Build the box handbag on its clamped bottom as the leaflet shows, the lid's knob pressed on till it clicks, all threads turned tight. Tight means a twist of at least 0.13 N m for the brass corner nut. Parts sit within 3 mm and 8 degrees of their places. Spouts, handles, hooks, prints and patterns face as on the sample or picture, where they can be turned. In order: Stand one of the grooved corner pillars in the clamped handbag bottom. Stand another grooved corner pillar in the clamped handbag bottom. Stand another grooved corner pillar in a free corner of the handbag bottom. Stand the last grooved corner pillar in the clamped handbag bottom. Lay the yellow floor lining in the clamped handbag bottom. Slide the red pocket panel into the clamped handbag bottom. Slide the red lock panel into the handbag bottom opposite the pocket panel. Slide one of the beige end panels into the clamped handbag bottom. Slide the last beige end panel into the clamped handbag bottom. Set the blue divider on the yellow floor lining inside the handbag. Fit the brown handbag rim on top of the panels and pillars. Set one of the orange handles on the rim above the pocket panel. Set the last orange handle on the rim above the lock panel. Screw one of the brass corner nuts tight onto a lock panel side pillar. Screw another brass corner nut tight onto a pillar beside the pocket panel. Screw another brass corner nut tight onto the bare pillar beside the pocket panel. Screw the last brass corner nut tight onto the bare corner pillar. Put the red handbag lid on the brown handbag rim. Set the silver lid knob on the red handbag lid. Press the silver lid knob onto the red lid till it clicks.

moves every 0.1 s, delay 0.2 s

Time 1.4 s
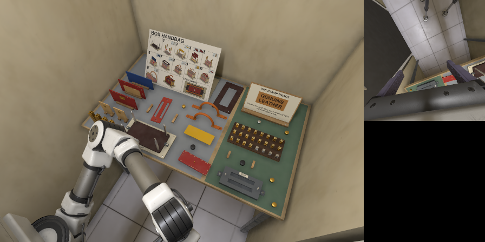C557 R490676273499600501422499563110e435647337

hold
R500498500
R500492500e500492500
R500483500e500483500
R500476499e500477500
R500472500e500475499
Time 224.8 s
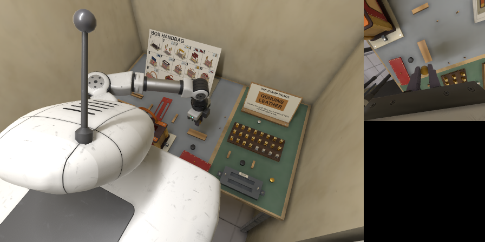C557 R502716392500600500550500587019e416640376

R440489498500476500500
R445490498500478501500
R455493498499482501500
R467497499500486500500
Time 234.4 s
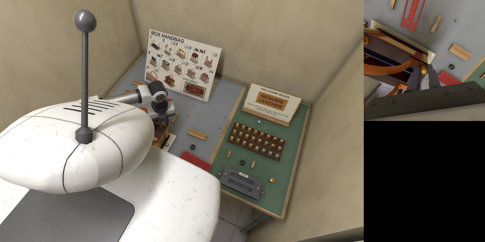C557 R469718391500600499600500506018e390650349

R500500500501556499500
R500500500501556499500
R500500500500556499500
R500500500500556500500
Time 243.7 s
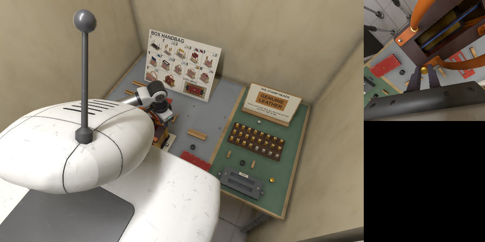C557 R469718391500600499436501577018e389667351

R499499500500472500500
R500499500500455500500e499498499
R500499500500445500500
R500500500500444500500
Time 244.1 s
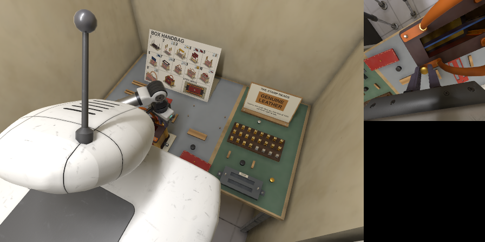C557 R469718391500600499418500558024e389667350

R500500500499444500500
R500500499499444500500
R500500500500444500500
R500500500500444500500
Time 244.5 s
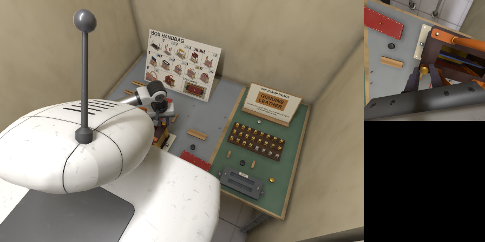C557 R469718391500600499404500473025e389664350

R500500500499443500500
R500500500499443500500e501494500
R500500500500444500500
R500500500500444500500
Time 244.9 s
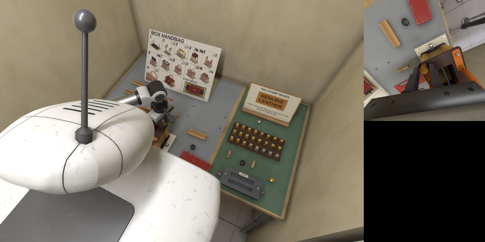C557 R469718391500600499444499417025e389661350

R500500500500444500500
R500500500500444500500e501494500
R500500500499444500500
R500500500499444500500
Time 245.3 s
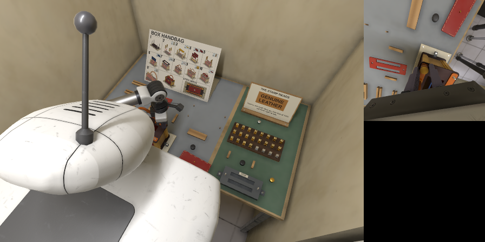C557 R469718391500600499529499404025e389657349

R500500500500444501500
R500499500500444501500
R500500500500444500500
R500500500500444500500
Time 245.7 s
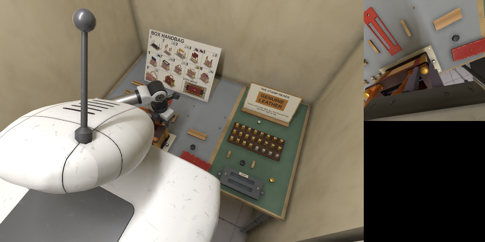C557 R469718391499600499588500453025e390653349

R500500500500444500500
R500500500500444500500
R500500500500444500500e501491498
R500500500500444500500
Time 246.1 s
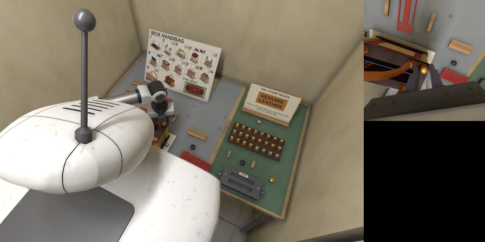C557 R469718391500600499598500520025e390649349

R500500500499444500500
R500500500499443500500
R501500500500443500500
R500499500500448500475
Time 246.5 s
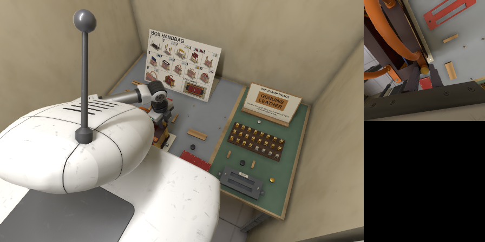C557 R469718391500600499554501584025e391645348

R500500500500470500500
R500500500500497500500
R500500500500525500500e497510501
R500500500500544500500
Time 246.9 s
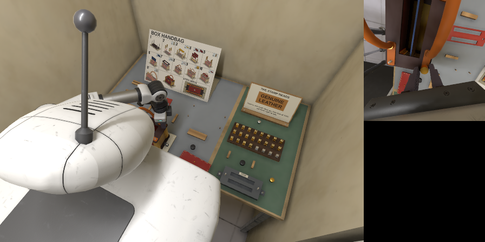C557 R469718391500600499503501600019e393639347

R500500500500554500500
R500500500500556500500
R500500500500555500500
R500500500500555500500
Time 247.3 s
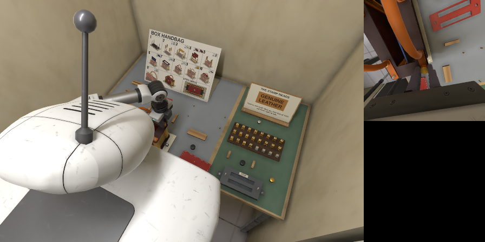C557 R469718391500600499558501581018e391643348

R500500500500556499500e497515501
R500500500500556499500
R500500500501555499500
R500500500501555499500
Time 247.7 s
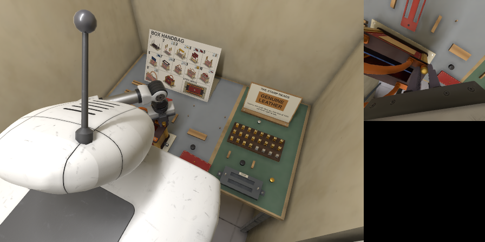C557 R469718391500600499599501516018e390648349

R500500500500556499500
R500500500500556500500
R500500500500556500500e497514501
R500500500500556500500
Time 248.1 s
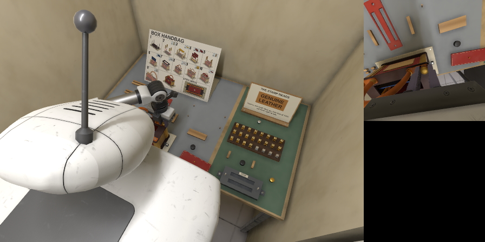C557 R469718391500600499576499435018e390654349

R500500500500556500500
R500500500500556500500
R500500500500556499500
R500500500500556499500
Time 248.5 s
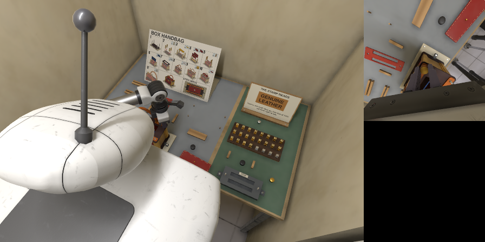C557 R469718391499600499508499400019e389658350

R499500500500557500500
R500500500501557500500
R500500499500556500500
R500500499500556500500e501510502
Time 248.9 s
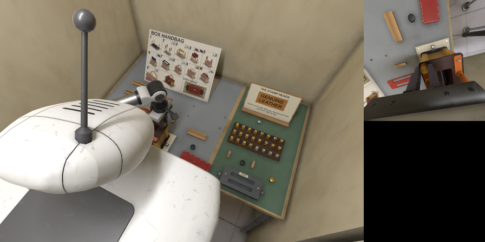C557 R469718391500600499443499418019e389661350

R500500499500556500500
R500500500500557500500
R499500500500557500500
R500500500500552500500
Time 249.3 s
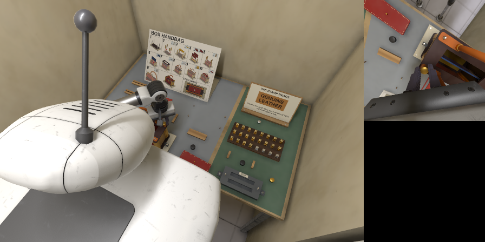C557 R469718391500600499400500492019e389665350

R500500500500534500500
R500500500500515500500
hold
hold
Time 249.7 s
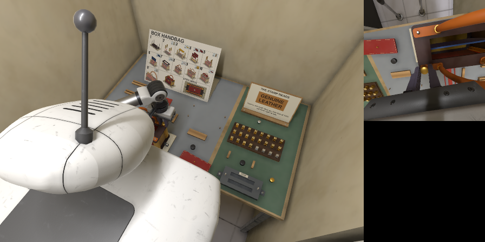C557 R469718391500600499409500540019e389666351

hold
hold
hold
R500501500
hold
hold
R500501500500500500510
R500501500500500500509
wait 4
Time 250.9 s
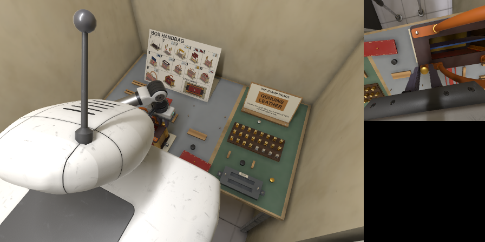C557 R469718391500600499409500541028e389666351

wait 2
R500490500
R500480500
R500477500
R500481500
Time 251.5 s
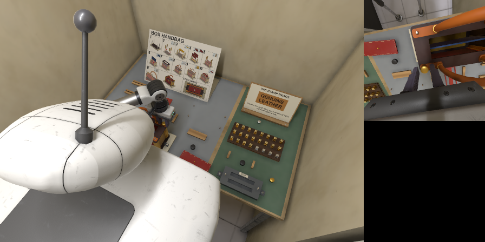C557 R469716391500600499409500541028e389666351

R500489500
hold
hold
hold
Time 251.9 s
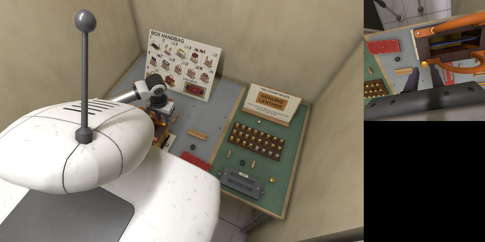C557 R469709391500600499409500541028e389661351

B495500500
B483499500
B469498500
B462497500
B467498500
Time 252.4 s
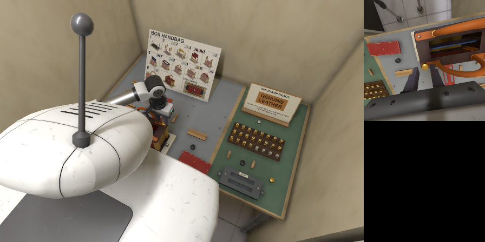C557 R467710388499600498409500541028e389661349

B482499500
hold
hold
hold
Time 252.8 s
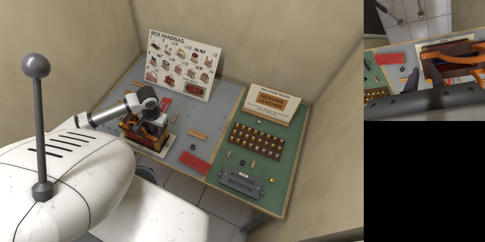C557 R463709377500600499409500541028e383661337

hold
hold
hold
hold
